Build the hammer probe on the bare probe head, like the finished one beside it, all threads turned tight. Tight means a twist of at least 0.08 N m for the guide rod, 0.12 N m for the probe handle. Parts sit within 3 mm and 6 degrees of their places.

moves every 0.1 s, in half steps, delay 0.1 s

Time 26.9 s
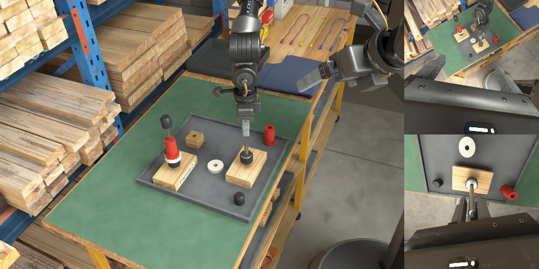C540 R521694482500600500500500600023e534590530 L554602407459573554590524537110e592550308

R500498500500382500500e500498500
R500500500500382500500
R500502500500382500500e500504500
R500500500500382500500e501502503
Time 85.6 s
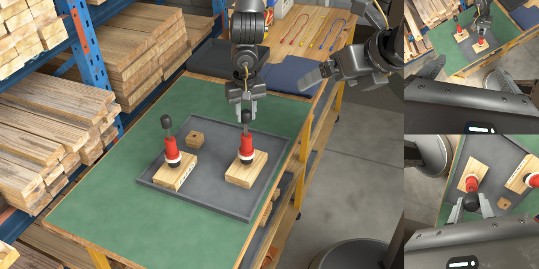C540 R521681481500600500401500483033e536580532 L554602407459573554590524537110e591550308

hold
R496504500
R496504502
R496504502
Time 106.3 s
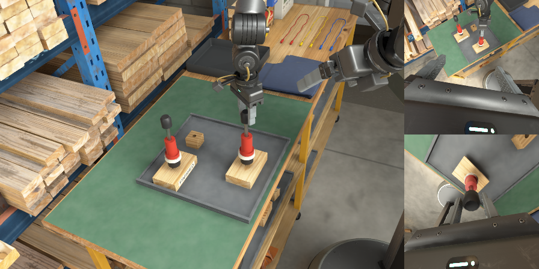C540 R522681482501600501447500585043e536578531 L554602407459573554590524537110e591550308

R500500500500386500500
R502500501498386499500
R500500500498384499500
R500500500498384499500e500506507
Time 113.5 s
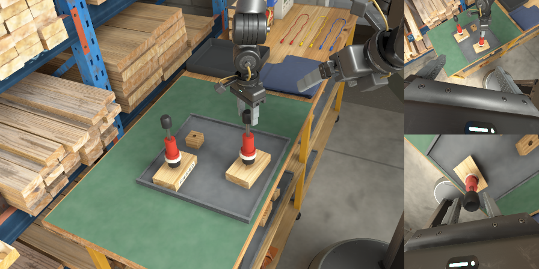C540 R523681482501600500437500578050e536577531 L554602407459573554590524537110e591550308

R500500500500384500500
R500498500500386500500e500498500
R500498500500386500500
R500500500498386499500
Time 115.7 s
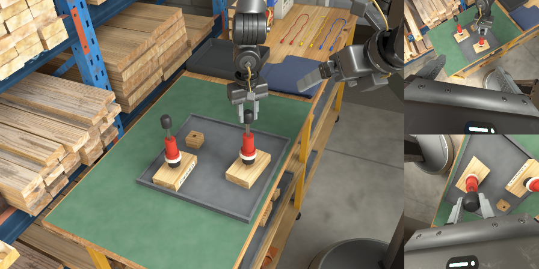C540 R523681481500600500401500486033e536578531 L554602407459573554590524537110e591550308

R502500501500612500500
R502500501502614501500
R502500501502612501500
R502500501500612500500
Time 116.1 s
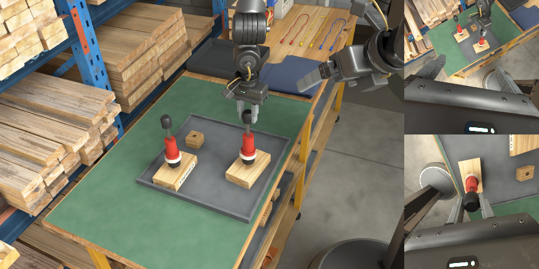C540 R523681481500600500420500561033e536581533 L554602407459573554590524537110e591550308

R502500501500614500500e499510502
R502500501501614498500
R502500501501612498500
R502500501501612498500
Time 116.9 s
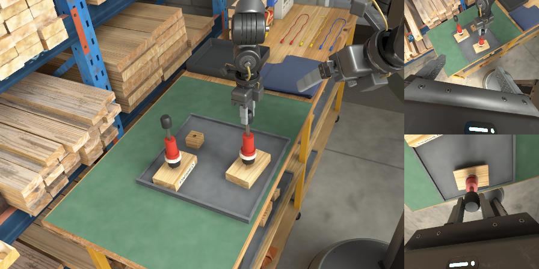C540 R523681482500600500562501579033e536586535 L554602407459573554590524537110e591550308

R502500501501612498500e499508502
R503500499501614498500e499494494
R503500499501612498500e499488494
R503500499500612500500
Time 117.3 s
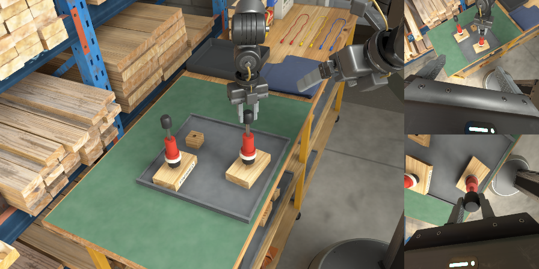C540 R523681482499600500599500511033e536587536 L554602407459573554590524537110e591550308

R502500501498614499500e501506506
R500500500498616499500
R500500500498614499500e500496496
R500500500498614499500e501490498
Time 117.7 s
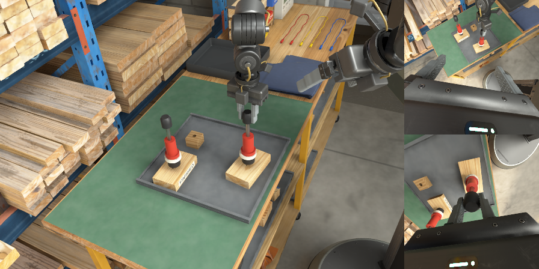C540 R523681482500600500578500437033e535588536 L554602407459573554590524537110e591550308

R500500500498606499500
R500500500500568500500
R500500500500528500500
hold
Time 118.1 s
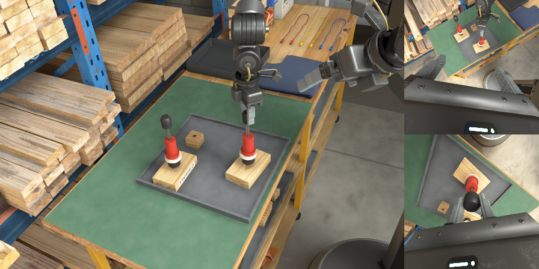C540 R523681482500600501529500404033e535587535 L554602407459573554590524537110e591550308

hold
hold
R500500500500500500510
hold
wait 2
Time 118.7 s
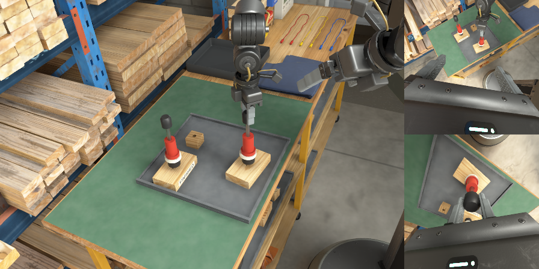C540 R523681482500600501528500404038e535587535 L554602407459573554590524537110e591550308

R500500500498476499500
R500500500498434499500e502488501
R502500501500400500500
R502500501500388500500
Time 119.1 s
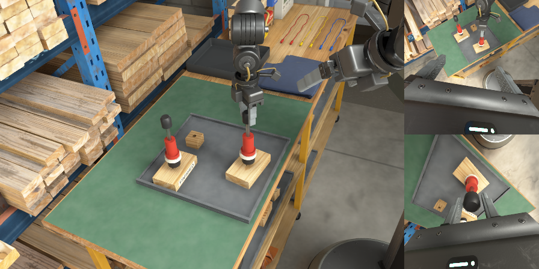C540 R523681481501600500546499411043e536587535 L554602407459573554590524537110e591550308

R501498498500386500500
R500498500499384502500e501484494
R500500500499386502500
R500500500500386500500
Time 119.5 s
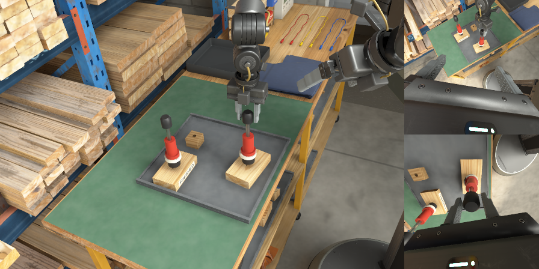C540 R523681481500600500596500471043e536584534 L554602407459573554590524537110e591550308

R500500500500386500500e501484491
R500500500500386500500
R500500500500386500500
R500498500500386500500
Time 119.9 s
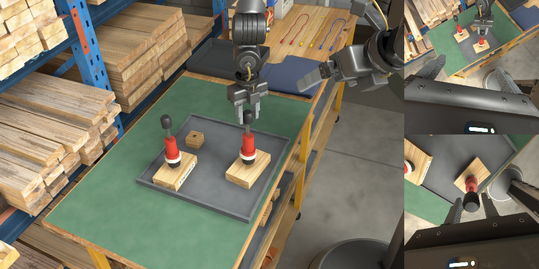C540 R523681482500600500587500549043e536581533 L554602407459573554590524537110e591550308

R500500500500386500500e501484491
R502500501500386500500
R500500500499386502500
R500498500499386502500e501486494
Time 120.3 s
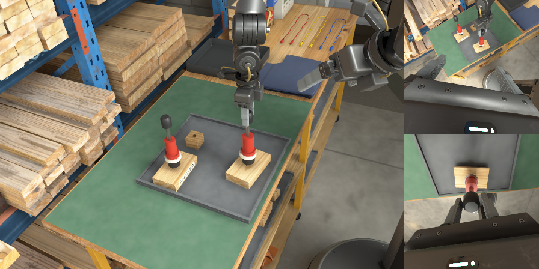C540 R523681481500600500526500596043e536578531 L554602407459573554590524537110e591550308

R500500500500384500500e500498500
R502500501500386500500
R502502501500384500500
R500498500500386500500
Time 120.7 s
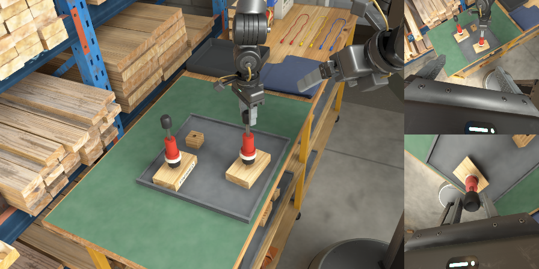C540 R523681481500600500449500586043e536578531 L554602407459573554590524537110e591550308

R500500500500386500500e499504502
R500498500500384500500
R500500500500386500500
R500500500500386500500
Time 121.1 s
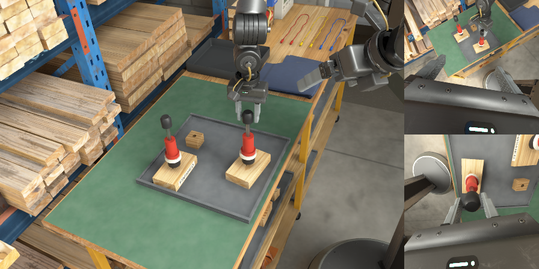C540 R523681481500600500403500523043e536577531 L554602407459573554590524537110e591550308

R500500500500386500500e500506504
R500498500500386500500
R500500500500410500500
R500500500500452500500
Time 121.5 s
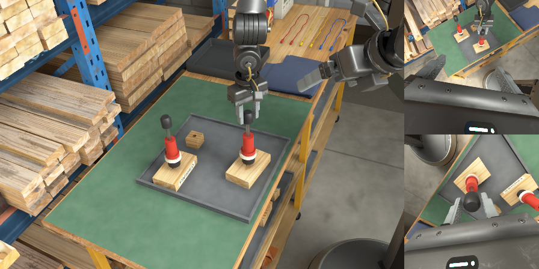C540 R523681481500600500416500446043e536577531 L554602407459573554590524537110e591550308

hold
hold
R500500500500502500476
hold
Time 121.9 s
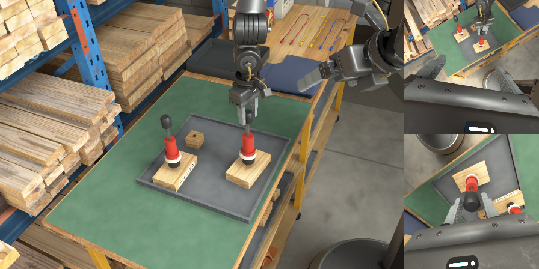C540 R523681481500600500429500430043e536577530 L554602407459573554590524537110e591550308

hold
hold
hold
hold
R502500501500524500500
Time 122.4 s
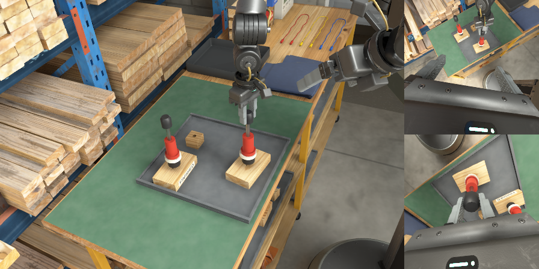C540 R523681481500600500429500430033e536577530 L554602407459573554590524537110e591550308

R502500501500566500500
R500500500500600500500
R500500500500612500500
R502500501500614500500
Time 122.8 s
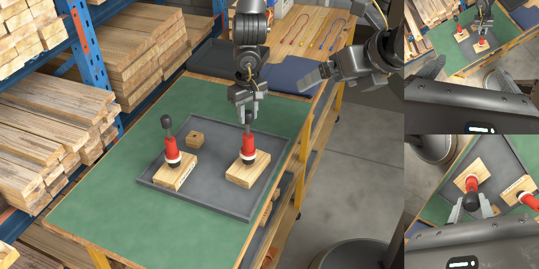C540 R523681481500600500407500462033e536579531 L554602407459573554590524537110e591550308

R502500501500614500500
R502500501500614500500e500512507
R502500501500614500500
R502500501500614500500
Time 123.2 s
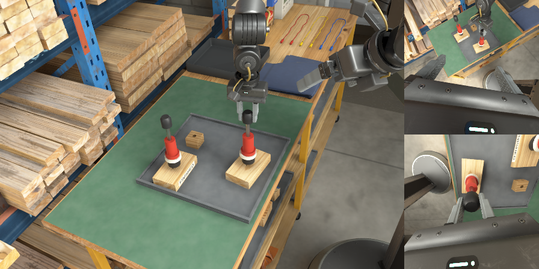C540 R523681481500600500408500540033e536582533 L553602407459573554590524537110e591550308

R502500501500616500500
R502500501500614500500e500510504
R502500501500614500500
R502500501500616500500
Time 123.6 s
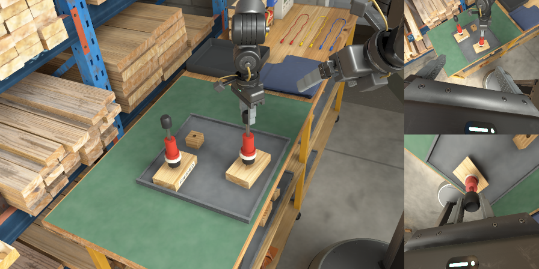C540 R523681481500600500465500594033e536585535 L553602407459573554590524537110e591550308

R502500501500616500500
R500500500500614500500e499510502
R502500501500614500500
R502500501500614500500e500500500
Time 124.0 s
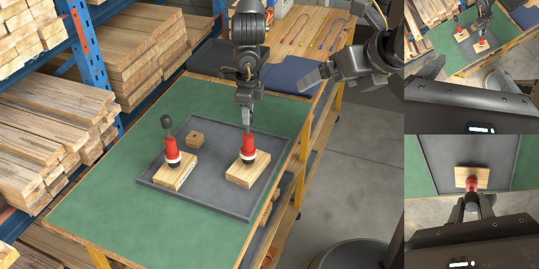C540 R523681482500600500543500590033e536588536 L553602407459573554590524537110e591550308

R502500501500614500500e500490496
R500500500500614500500
R502500501500614500500e499504497
R502500501500616500500
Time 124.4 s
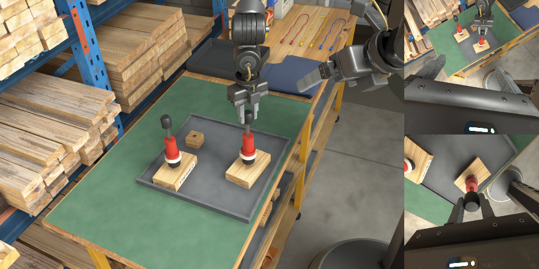C540 R523681481500600500595500533033e536587535 L554602407459573554590524537110e591550308

R500500500500614500500e499500497
R500500500500614500500e500490493
R502500501500614500500
R502502501500616500500e500506504
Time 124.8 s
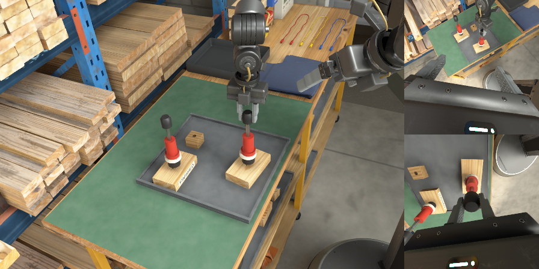C540 R523681482500600500589500455033e536587535 L554602407459573554590524537110e591550308

R500502500498614499500
R500502500498590499500
R502500501500548500500
hold
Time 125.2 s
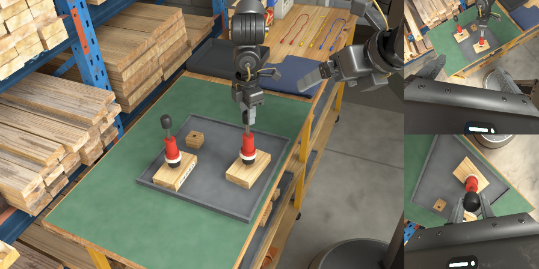C540 R523681482500600500534500406033e535589536 L554602407459573554590524537110e591550308

hold
hold
hold
hold
R500500500500500500510
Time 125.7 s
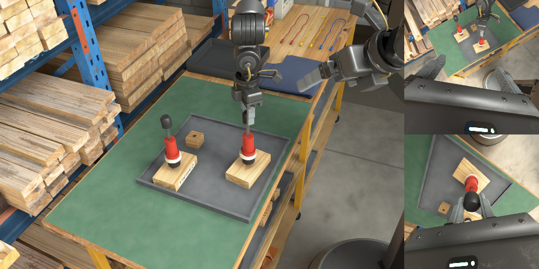C540 R523681482500600500528500404033e535589536 L554602407459573554590524537110e591550308

hold
hold
hold
R500500500500476500500
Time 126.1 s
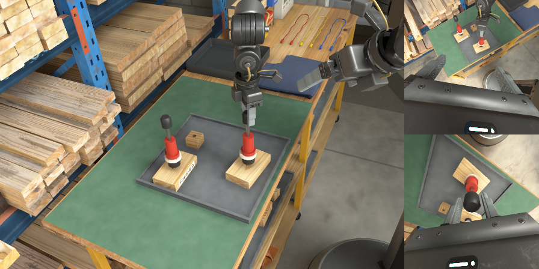C540 R523682482500600500528500404043e535589536 L554602407459573554590524537110e591550308

R500500500500432500500e500488496
R500500500500400500500
R500500500500388500500
R501500498500386500500e500486493
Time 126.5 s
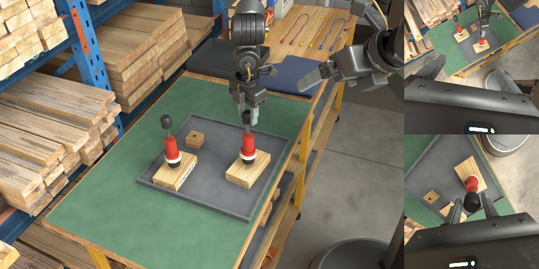C540 R523682482500600500570500428043e536588536 L554602407459573554590524537110e591550308

R500500500500386500500
R500498500500386500500
R500498500500384500500e500486496
R502500501500384500500
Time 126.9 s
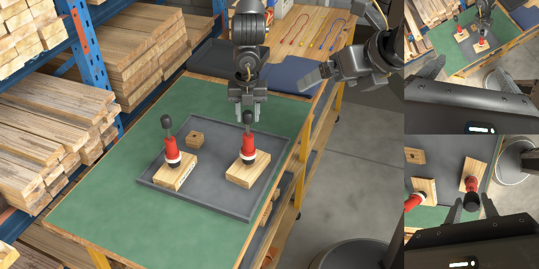C540 R523682481500600500600500500043e536586535 L554602407459573554590524537110e591550308

R502500501500384500500
R500500500500386500500e501482494
R500500500499386502500
R500500500499386502500
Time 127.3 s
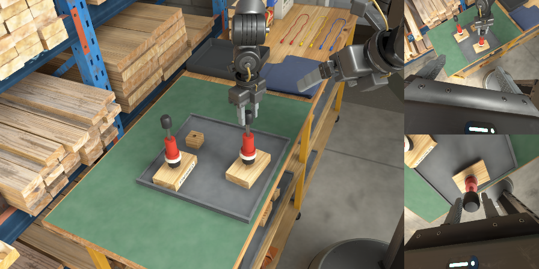C540 R523682481500600500569500572043e536583533 L554602407459573554590524537110e591550308

R500498500500386500500
R500498500500386500500e500482488
R500500500500386500500
R500500500500384500500
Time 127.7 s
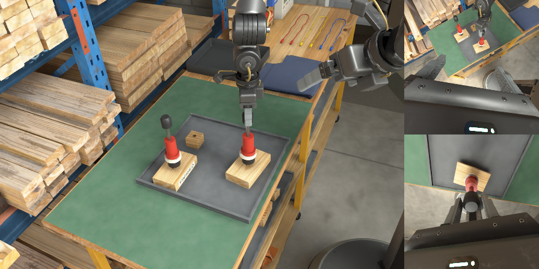C540 R523682482500600500496500600043e536580532 L554602407459573554590524537110e591550308

R500500500500386500500
R500500500499386502500
R500500500500386500500e500504504
R500500500500386500500
